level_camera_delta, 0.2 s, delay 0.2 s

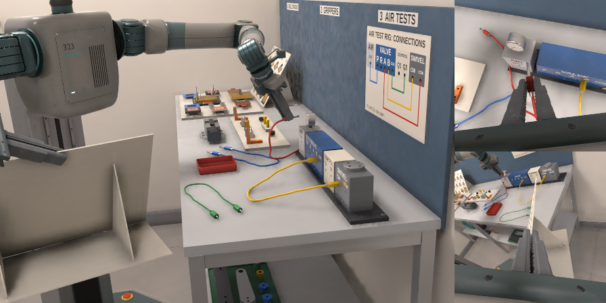R -349 288 915, 61 49 62, 39 50 -77, 3. L 175 411 1614, 44 86 25, 48 1 -88, 15. Base. Camera 1450, -2 31 95, 100 6 0

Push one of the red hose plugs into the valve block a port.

R500499500501500500497 L504560421499537501485 B500500500
